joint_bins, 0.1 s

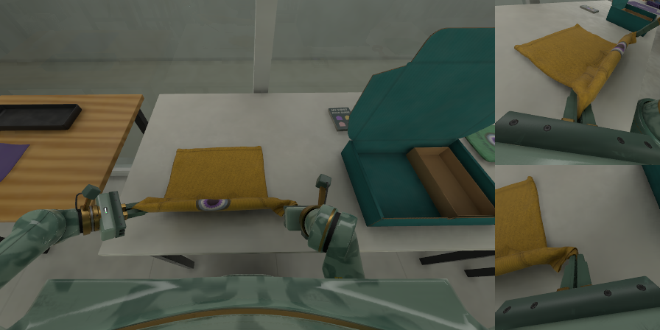R joints -17 -2 -24 141 125 108 158, 319 -141 60, 50 0 -86, 1 -100 0, 2. L joints -28 52 5 115 116 -48 -64, 334 279 44, 44 -72 -54, -86 -51 -1, 4. Torso joints 343. Base. Head 0 57. Camera 134 0 567, 55 0 -84, 0 -100 0

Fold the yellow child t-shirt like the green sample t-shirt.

128 128 128 128 128 128 128 2 128 128 128 128 128 128 128 3 128 128 128 128 128 128
